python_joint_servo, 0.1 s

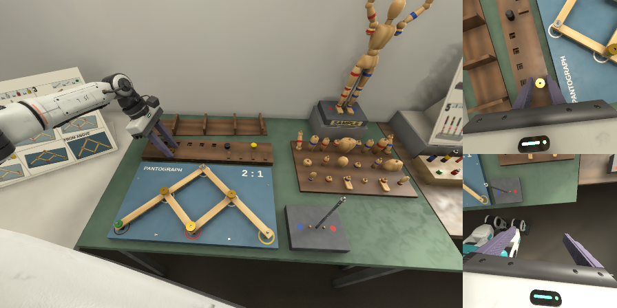R joints 101 85 -70 132 -67 112 -128, 280 -342 300, 0 0 -100, 0 -100 0, 128. L joints 64 54 -75 64 -79 74 -80, 532 360 40, 4 -37 -93, -99 -11 0, 35. Torso joints 339. Base. Head 16 50. Camera 144 21 564, 62 18 -76, 28 -96 0
right.servo_j([1.761, 1.475, -1.217, 2.303, -1.174, 1.953, -2.233])
right.gripper.move(0.128)
left.servo_j([1.124, 0.948, -1.304, 1.120, -1.374, 1.287, -1.399])
left.gripper.move(0.035)
torso.move(0.339)
base.move(0.000, 0.000, 0.000)
head.move(0.281, 0.868)

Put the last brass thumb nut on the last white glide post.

left.servo_j([1.124, 0.949, -1.304, 1.120, -1.374, 1.287, -1.399])
left.gripper.move(0.000)
